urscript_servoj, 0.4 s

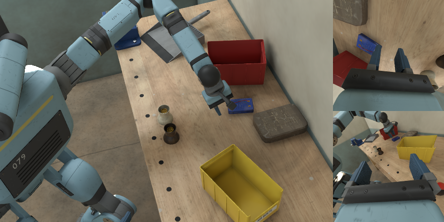R joints 44 15 -22 96 -74 75 -41, 602 -64 1144, -12 99 -7, 99 11 -10, 94. L joints -43 110 29 110 -97 64 -3, 541 527 991, 23 14 -96, -61 -75 -26, 35. Torso joints 276. Camera 1020 -435 2202, -41 53 -75, 85 51 -10
servoj([0.7641, 0.2626, -0.3847, 1.6833, -1.2966, 1.3069, -0.7124]) # right
rq_move(0) # right
servoj([-0.7514, 1.9131, 0.5003, 1.9244, -1.6931, 1.1095, -0.0582]) # left
rq_move(160) # left
set_torso([0.276])

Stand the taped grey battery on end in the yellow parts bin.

servoj([0.7648, 0.2626, -0.3847, 1.6845, -1.2965, 1.3069, -0.7115]) # right
servoj([-0.9434, 2.1969, 0.5783, 1.7124, -1.6289, 1.0278, -0.0530]) # left
